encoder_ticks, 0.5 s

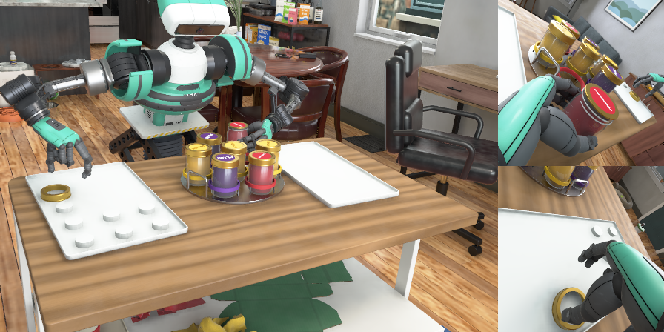R joints 148 108 -112 93 108 -82 -50, 427 -536 66, 1 1 -100, 79 62 2, 79, tips 15 0 125, 24 94 126, 7 93 125, -10 40 66, -21 39 59. L joints 42 63 -46 129 111 -22 28, 422 0 53, -33 -91 -26, -94 34 -1, 59, tips 15 -11 124, 22 -85 126, 4 -86 125, -12 -85 122, -27 -81 109. Torso joints 120. Base. Camera 1612 -965 580, -71 60 -37, 63 77 6
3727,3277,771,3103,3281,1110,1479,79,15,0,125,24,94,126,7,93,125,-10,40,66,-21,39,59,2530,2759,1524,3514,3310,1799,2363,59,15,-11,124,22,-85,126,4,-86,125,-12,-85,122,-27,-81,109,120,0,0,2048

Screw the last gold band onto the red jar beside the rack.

3718,3239,757,2996,3310,1097,1385,79,15,0,125,24,94,126,7,94,125,-10,40,66,-21,39,59,2526,2760,1525,3514,3313,1799,2358,44,13,-51,113,21,-63,123,4,-72,123,-12,-79,121,-27,-81,109,120,0,0,2048
